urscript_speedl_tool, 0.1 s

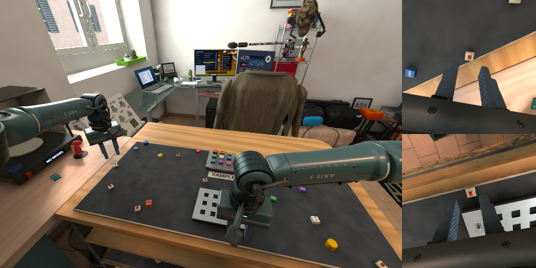R 94 429 219, 1 100 0, -97 1 23, 30. L -352 411 507, -1 100 0, -78 -1 -62, 30. Base. Camera 491, 0 53 85, 100 0 0

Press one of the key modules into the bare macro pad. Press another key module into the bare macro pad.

speedl(in_tool([0.000, 0.000, 0.000, 0.00, 0.00, 0.00]), a=5) # right
rq_move(185) # right
speedl(in_tool([0.001, 0.001, 0.051, -0.01, 0.04, -0.25]), a=5) # left
rq_move(185) # left
set_base([0.000, 0.000, 0.00])
